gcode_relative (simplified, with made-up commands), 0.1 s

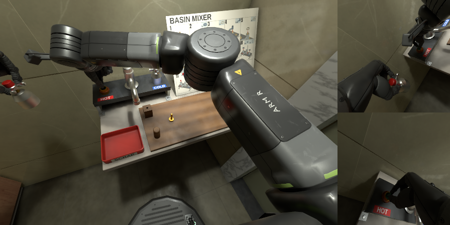R 569 154 986, 6 -1 -100, 100 -3 6, 0, tips 16 38 124, 17 55 125, 6 45 63, -10 43 56, -22 42 51. L 479 346 1073, 0 0 -100, -96 28 0, 9, tips 15 -29 124, 15 -61 125, 6 -45 63, -10 -43 56, -22 -42 51. Base. Head -11 46. Camera 115 -12 1325, 61 -13 -78, -19 -98 2

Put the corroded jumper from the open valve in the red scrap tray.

T1 G91 G1 X0.1 Y0.3 Z3.0
T2 G91 G1 X0.0 Y0.0 Z0.0 A0.0 B0.0 C0.0 S0.0
